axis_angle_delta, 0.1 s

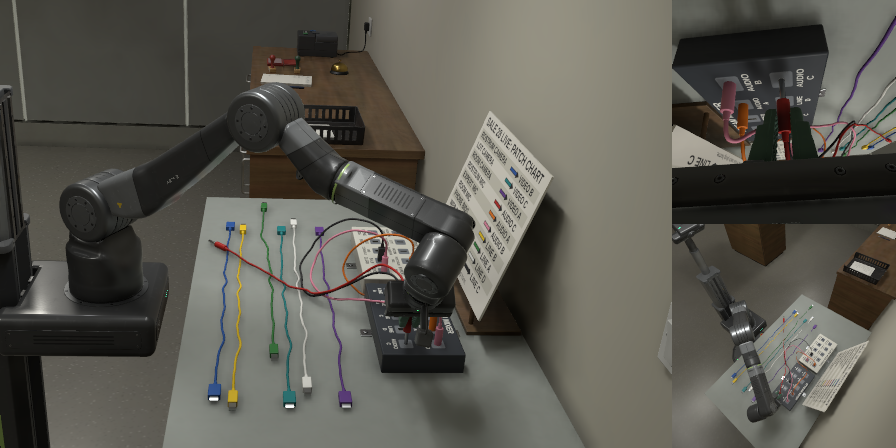R 634 -256 954, 0 62 -78, -100 0 0, 12. Base. Camera 369 -1478 1664, 9 91 -39, 100 -8 6

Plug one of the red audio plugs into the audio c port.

position: -0.1 -0.1 -0.2; rotation: 0.67 0.74 0.01 0.1; gripper: 0.0
base: 0.0 0.0 0.0
